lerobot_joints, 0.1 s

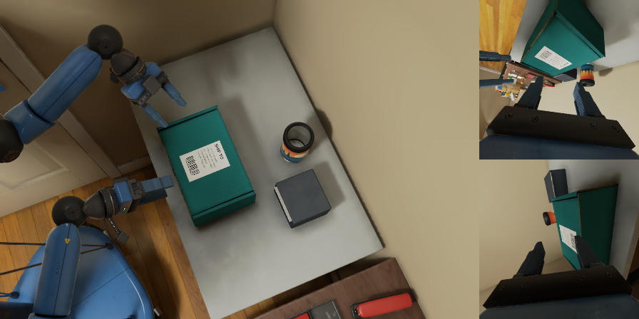R joints -47 -7 104 -62 -66 -19, 497 -36 180, 90 -22 -38, -36 9 -93, 59. L joints 4 24 87 44 -96 -66, 614 97 232, 20 -68 -70, 96 28 0, 60. Torso joints 762. Base. Camera 467 -377 1301, 19 25 -95, 81 -59 0
{"right_j1.pos": -46.7, "right_j2.pos": -6.7, "right_j3.pos": 103.8, "right_j4.pos": -62.0, "right_j5.pos": -66.0, "right_j6.pos": -19.1, "right_grip.pos": 63, "left_j1.pos": 3.9, "left_j2.pos": 23.9, "left_j3.pos": 87.3, "left_j4.pos": 44.2, "left_j5.pos": -96.4, "left_j6.pos": -66.1, "left_grip.pos": 64, "t1.pos": 761.9, "forward.pos": 0.0, "left.pos": 0.0, "turn_left.pos": 0.0}

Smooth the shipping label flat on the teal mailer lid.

{"right_j1.pos": -46.7, "right_j2.pos": -6.6, "right_j3.pos": 103.8, "right_j4.pos": -61.9, "right_j5.pos": -66.0, "right_j6.pos": -19.1, "right_grip.pos": 63, "left_j1.pos": 4.1, "left_j2.pos": 24.2, "left_j3.pos": 87.2, "left_j4.pos": 44.3, "left_j5.pos": -96.7, "left_j6.pos": -66.2, "left_grip.pos": 64, "t1.pos": 761.9, "forward.pos": 0.0, "left.pos": 0.1, "turn_left.pos": 0.0}
